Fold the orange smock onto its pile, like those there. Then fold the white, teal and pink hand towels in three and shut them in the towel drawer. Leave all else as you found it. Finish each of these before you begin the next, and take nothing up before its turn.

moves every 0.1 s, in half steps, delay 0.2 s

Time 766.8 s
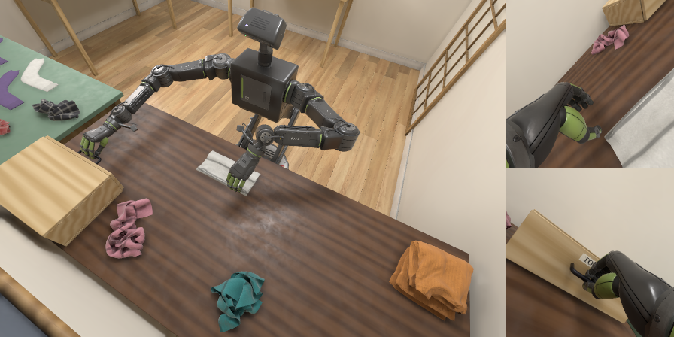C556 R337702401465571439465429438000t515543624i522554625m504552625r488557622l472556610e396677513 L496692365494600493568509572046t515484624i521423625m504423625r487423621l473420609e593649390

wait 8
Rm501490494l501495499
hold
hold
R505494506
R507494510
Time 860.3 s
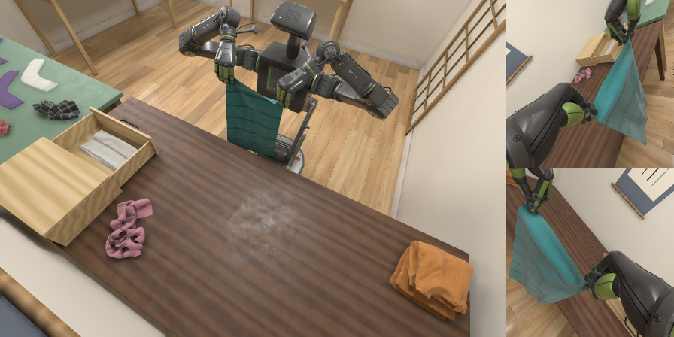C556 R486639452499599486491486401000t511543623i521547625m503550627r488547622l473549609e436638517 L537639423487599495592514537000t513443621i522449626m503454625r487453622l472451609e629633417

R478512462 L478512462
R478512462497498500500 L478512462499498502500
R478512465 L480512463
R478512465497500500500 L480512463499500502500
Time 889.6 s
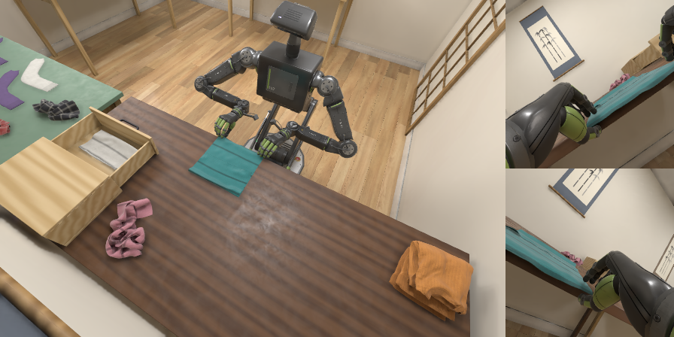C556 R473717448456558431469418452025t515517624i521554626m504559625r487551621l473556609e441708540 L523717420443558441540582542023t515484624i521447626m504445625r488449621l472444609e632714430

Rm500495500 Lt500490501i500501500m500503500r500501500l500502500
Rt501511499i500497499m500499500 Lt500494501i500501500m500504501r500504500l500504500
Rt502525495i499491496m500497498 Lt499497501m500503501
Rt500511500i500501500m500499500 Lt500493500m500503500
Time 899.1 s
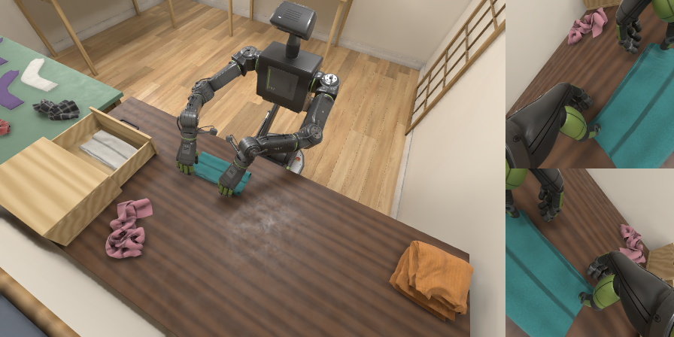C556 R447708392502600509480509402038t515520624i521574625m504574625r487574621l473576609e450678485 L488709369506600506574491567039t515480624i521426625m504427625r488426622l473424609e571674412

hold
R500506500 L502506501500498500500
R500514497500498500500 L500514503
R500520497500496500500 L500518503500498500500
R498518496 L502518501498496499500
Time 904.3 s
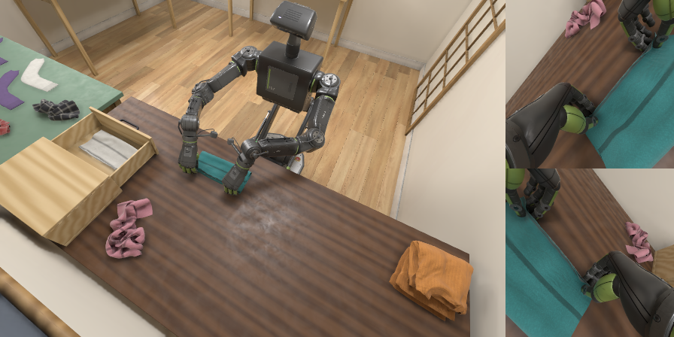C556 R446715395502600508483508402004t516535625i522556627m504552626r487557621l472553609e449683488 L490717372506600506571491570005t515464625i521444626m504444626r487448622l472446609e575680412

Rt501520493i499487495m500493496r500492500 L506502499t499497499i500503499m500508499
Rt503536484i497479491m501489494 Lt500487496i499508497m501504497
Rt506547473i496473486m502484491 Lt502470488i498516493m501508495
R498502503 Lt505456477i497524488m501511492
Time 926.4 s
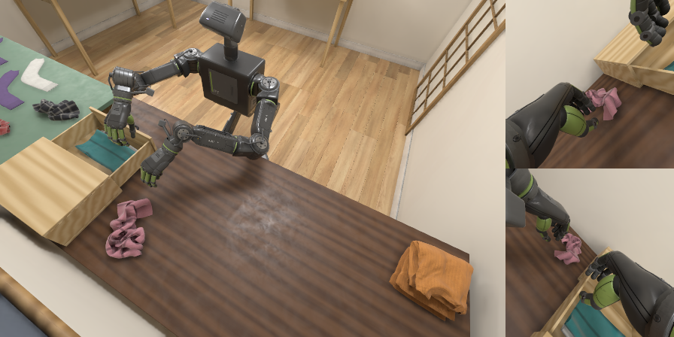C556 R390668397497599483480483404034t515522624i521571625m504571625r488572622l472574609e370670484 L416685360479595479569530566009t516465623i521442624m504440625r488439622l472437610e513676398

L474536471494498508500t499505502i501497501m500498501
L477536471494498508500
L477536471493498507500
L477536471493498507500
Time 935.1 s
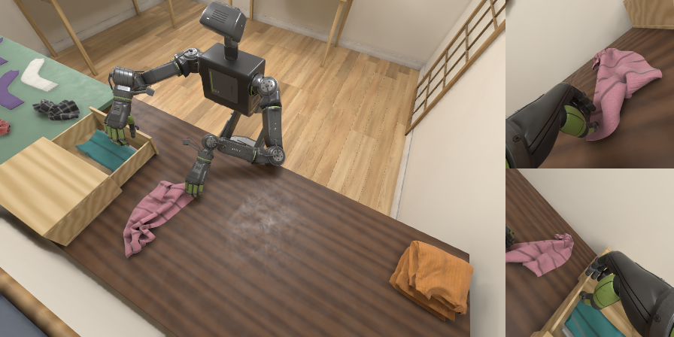C556 R390668397497599483480483404034t515522624i521571625m504571625r488572622l472574609e370670484 L449715366488595472535531589020t513474626i521440626m504439625r488439622l472437610e536702405

Lt503502501e521448478
Lt503501501e517448480
Lt503500501e513448482
L500514500t504499501e509446484
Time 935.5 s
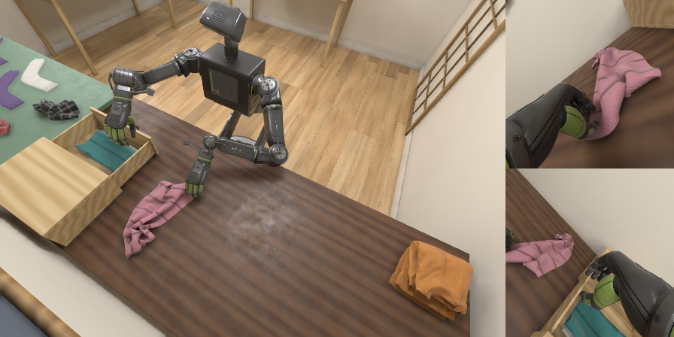C556 R390668397497599483480483404034t515522624i521571625m504571625r488572622l472574609e370670484 L449715366489595472535531589018t513473625i521440626m504439625r488439622l472437610e539692400

Lt504498500e508444486
Lt504498500e505448489
Lt504499500e501452491
hold
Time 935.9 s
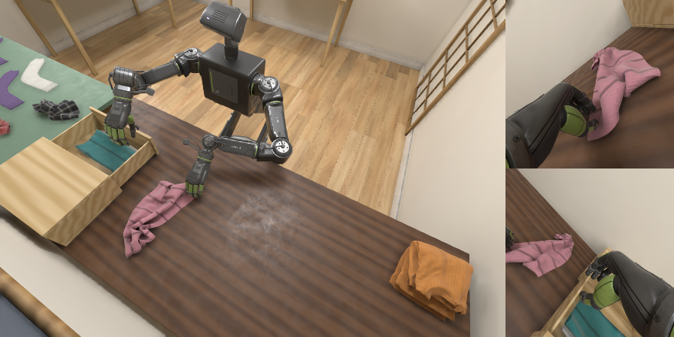C556 R390668397497599483480483404034t515522624i521571625m504571625r488572622l472574609e370670484 L449715366489595472535531589015t514470625i521440626m504439625r488439622l472437610e540682398

Lt503501501
hold
hold
Lt501503501
Lt501504501
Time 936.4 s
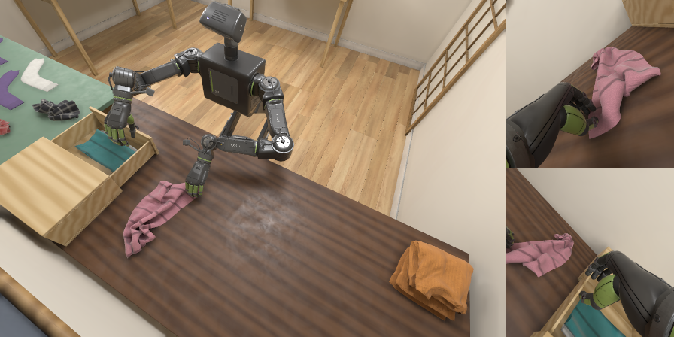C556 R390668397497599483480483404034t515522624i521571625m504571625r488572622l472574609e370670484 L449716366488595472535531589010t516465624i521440626m504439625r488439622l472437610e540676396

hold
Lt500505501 B499501500
B493506500
Lt500506501 B484513500
Lt498507502 B475522501
Lt497509502 B466530501
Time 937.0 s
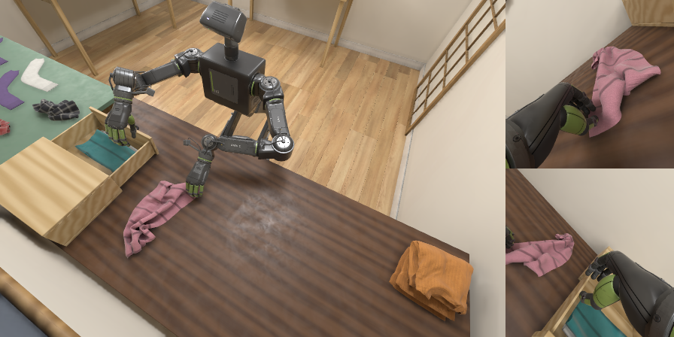C556 R391669397497599484479483404034t515522624i521571625m504571625r488572622l472574609e371670484 L450716367489595472535531589008t518463623i521440626m504439625r488439622l472437610e541675397

Lt496510502 B459536501
L509506501t496510502 B454539501
Lt496510502 B452541501
Lt496510502 B453541501
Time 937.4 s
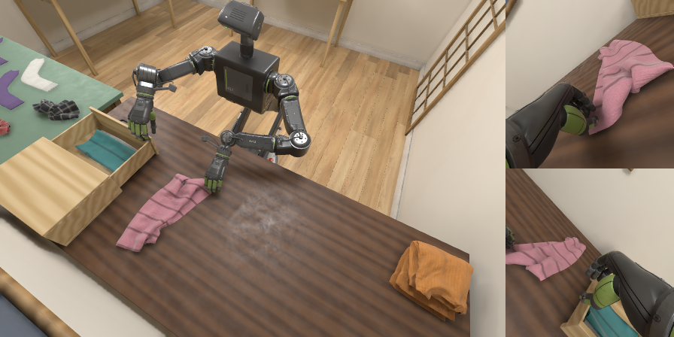C556 R415668405497599483480483404034t515522624i521571625m504571625r488572622l472574609e395670492 L474716374488595471534531589010t517464624i521440626m504439625r488439622l472437610e566676405

Lt496510502 B455539501
B458536501
Lt496510502 B464531501
Lt496511502 B472524500
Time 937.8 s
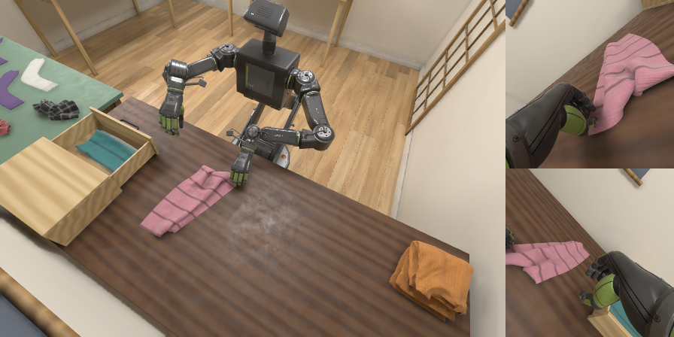C556 R438668412497599483480483403034t515522624i521571625m504571625r488572622l472574609e414670499 L496716382488595471534531589010t516465624i521440626m504439625r488439622l472437610e585676412

B481517500
B491508500
Lt497510502
hold
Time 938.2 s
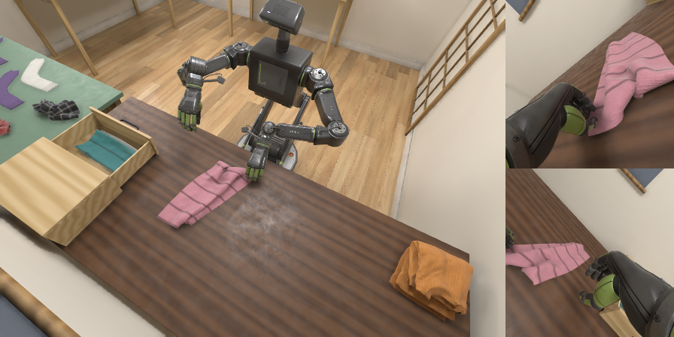C556 R452668418496599483480483403034t515522624i521571625m504571625r488572622l472574609e431670504 L511716387488595471534531589012t515466624i521440626m504439625r488439622l472437610e602676418

hold
Lt501508502
Lt502507502
Lt503507502
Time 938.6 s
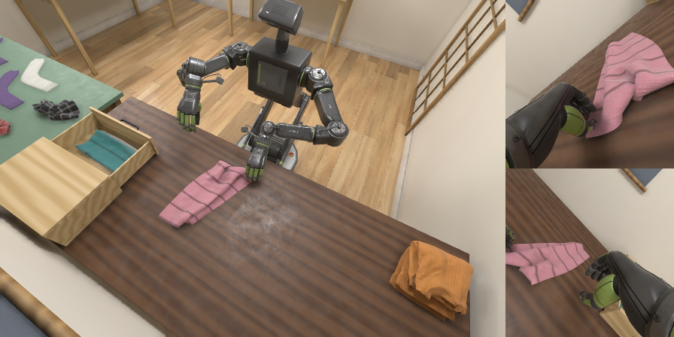C556 R451668417497599483480483403034t515522624i521571625m504571625r488572622l472574609e431670504 L510715387488595471534531589014t511468625i521440626m504439625r488439622l472437610e601675418

Lt503507501
Lt503507501
Lt503506501
L500498500t504506501
hold
L500498503t503505501
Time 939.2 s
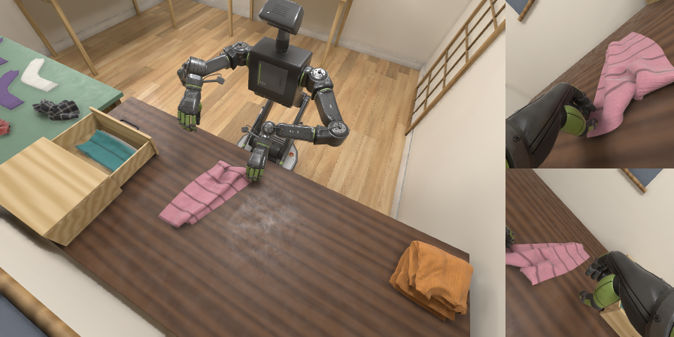C556 R451668417497599483480483403034t515522624i521571625m504571625r488572622l472574609e431670504 L510716387489595471534531589014t513468625i521440626m504439625r488439622l472437610e601675418

L502498514t502502501
L505498523499500502500
L505498531t501501500
L507500532t500500499
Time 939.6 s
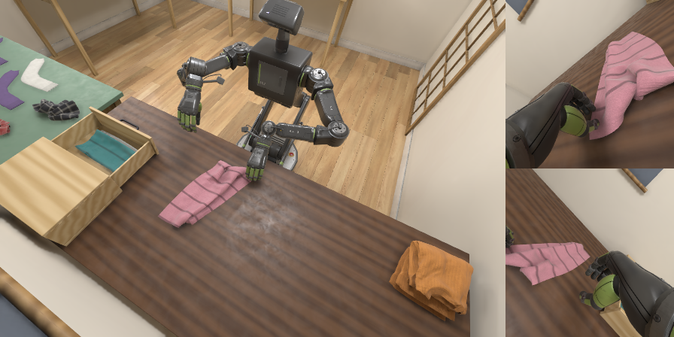C556 R451668417497599483480483403034t515522624i521571625m504571625r488572622l472574609e431670504 L510715387489595472534530589016t516470625i521440626m504439625r488439622l472437610e601675418

L507500532497500500500
L507498532t499499500
L505498531
L505498531500498500500t499499500
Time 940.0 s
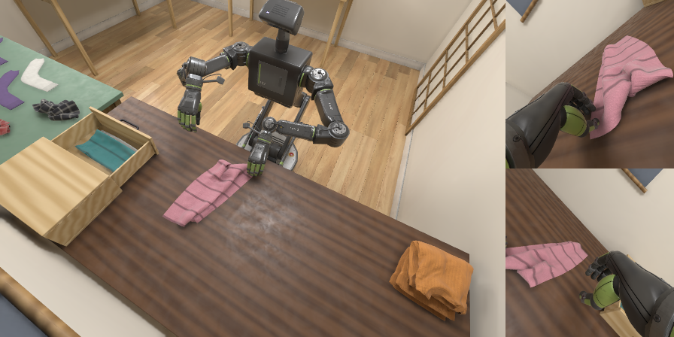C556 R451668417497599483480483403034t515522624i521571625m504571625r488572622l472574609e431670504 L512715394488595470534532588015t517469624i521440626m504439625r488439622l472437610e602677418

L505498531t499499500
L505498531t499499500e497494498
L508498530e496496499
L507496532497500500500
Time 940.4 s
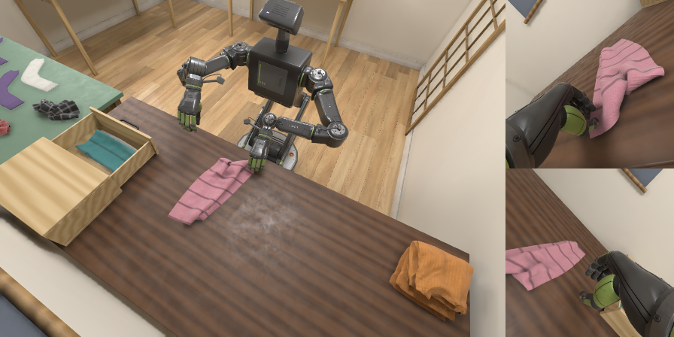C556 R451668417497599483480483403034t515522624i521571625m504571625r488572622l472574609e431670504 L512715400488595470533532589013t516468624i521440626m504439625r488439622l472437610e601677418

L507498532
L505498531
L505498531500498500500
L505498531
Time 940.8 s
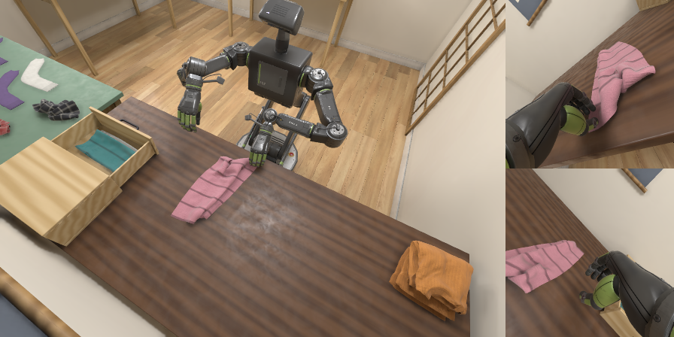C556 R451668417497599483480483403034t515522624i521571625m504571625r488572622l472574609e431670504 L514715407488594469533533588013t515467625i521440626m504439625r488439622l472437610e601677418

L505498531
L508498530
L508500530498500499500
L505500531e487500498
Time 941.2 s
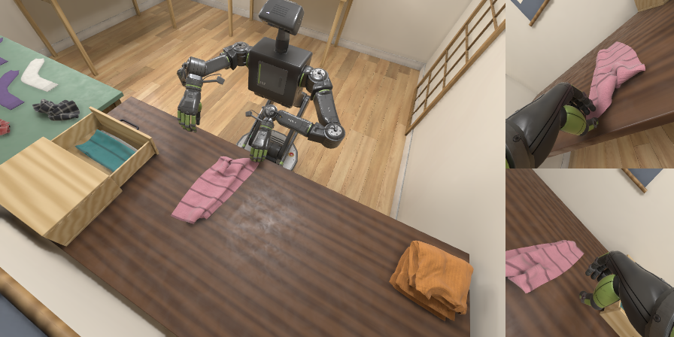C556 R451668417497599483480483403034t515522624i521571625m504571625r488572622l472574609e431670504 L515715414488594469532533589013t515467625i521440626m504439625r488439622l472437610e598679418

L504498522
hold
hold
hold
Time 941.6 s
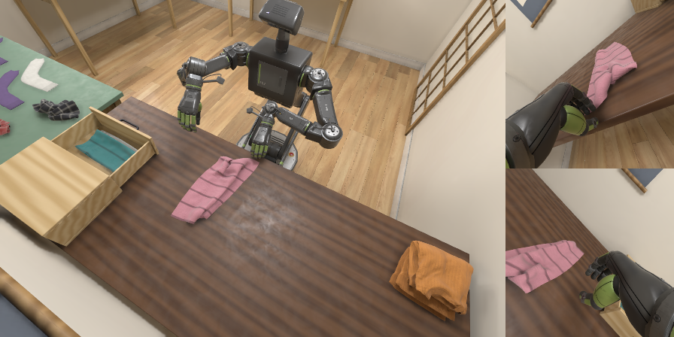C556 R451668417497599483480483403034t515522624i521571625m504571625r488572622l472574609e431670504 L516715419489594468532534588012t515467625i521440626m504439625r488439622l472437610e596679418

hold
L499486487499504502500
L497474473499510502500
L496472468499514502500
L496476468500514500500
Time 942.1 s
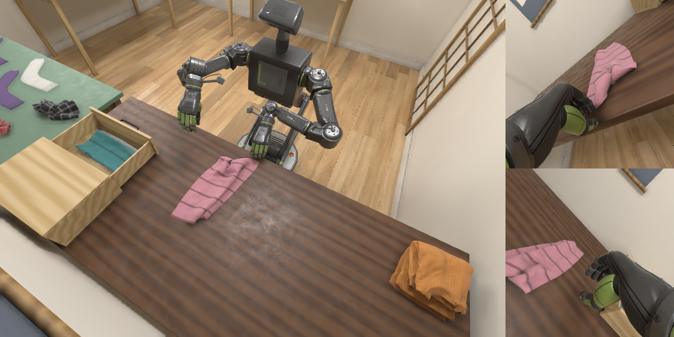C556 R451668417497599483480483403034t515522624i521571625m504571625r488572622l472574609e431670504 L516713417487594468534534588012t515467625i521440626m504439625r488439622l472437610e599677418

L495484469500508500500
L492490470
L491496471
L492500470
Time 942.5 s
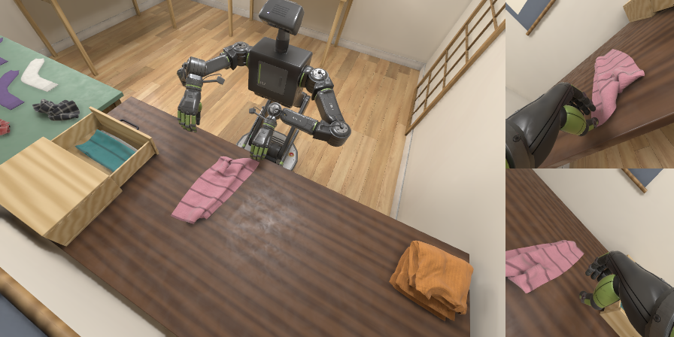C556 R451668417497599483480483403034t515522624i521571625m504571625r488572622l472574609e431670504 L514710410485594469541534585012t515467625i521440626m504439625r488439622l472437610e604675418

L493502473e503494500
L495504477
L496510482
L495518487
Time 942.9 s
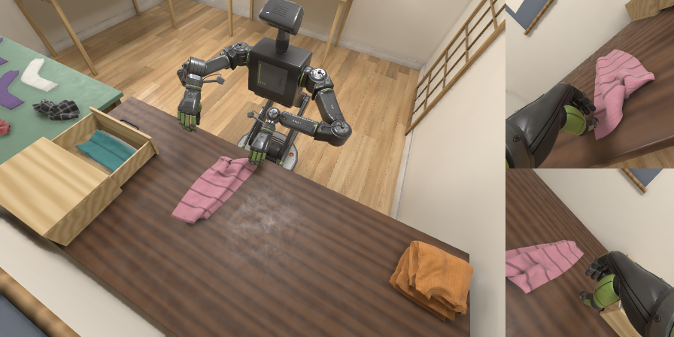C556 R451668417497599483480483403034t515522624i521571625m504571625r488572622l472574609e431670504 L512710403485594469540534585012t515467625i521440626m504439625r488439622l472437610e604674418

L497520490
L497520493
L500512497
hold
